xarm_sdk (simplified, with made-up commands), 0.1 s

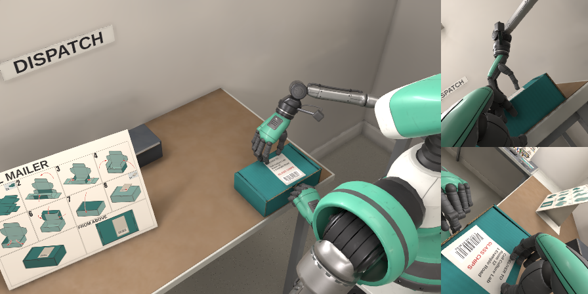R 486 -59 87, -1 0 -100, -1 100 0, 40, tips 15 19 125, 21 74 125, 4 74 125, -12 75 122, -28 77 109. L 338 -34 35, 68 -22 -70, -67 21 -72, 20, tips 15 -21 125, 15 -70 125, 6 -43 74, -10 -40 66, -21 -40 59. Base. Camera -209 762 1137, 54 -48 -69, -65 -76 1
right.set_servo_cartesian([486.4, -58.5, 86.5, -179.8, -0.6, -179.4])
right.set_gripper_position(353)
right.move_thumb(15.5, 18.9, 125.0)
right.move_index(21.4, 74.0, 125.4)
right.move_middle(3.8, 73.6, 125.4)
right.move_ring(-12.4, 75.0, 121.7)
right.move_little(-27.6, 76.6, 109.2)
left.set_servo_cartesian([338.0, -34.0, 34.6, -134.3, -0.2, -107.7])
left.set_gripper_position(180)
left.move_thumb(14.8, -21.3, 124.7)
left.move_index(15.0, -69.8, 124.8)
left.move_middle(6.1, -43.5, 74.2)
left.move_ring(-10.1, -39.9, 66.0)
left.move_little(-21.4, -39.5, 59.4)
base.move(0.0, 0.0, 0.0)

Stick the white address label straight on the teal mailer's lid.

right.set_servo_cartesian([497.9, -58.9, 83.2, -179.8, -0.7, -179.3])
right.set_gripper_position(380)
right.move_thumb(14.6, 16.8, 125.2)
right.move_index(21.1, 73.6, 125.6)
right.move_middle(3.8, 76.4, 125.5)
right.move_ring(-12.4, 74.9, 121.7)
right.move_little(-27.5, 76.1, 109.4)
left.set_servo_cartesian([349.4, -34.4, 34.3, -134.5, -0.3, -107.8])
left.set_gripper_position(194)
left.move_thumb(14.4, -21.2, 124.7)
left.move_index(15.0, -73.0, 125.8)
left.move_middle(5.9, -43.2, 74.5)
left.move_ring(-10.4, -39.8, 65.6)
left.move_little(-20.6, -39.6, 58.7)
base.move(-0.1, 0.0, 0.0)
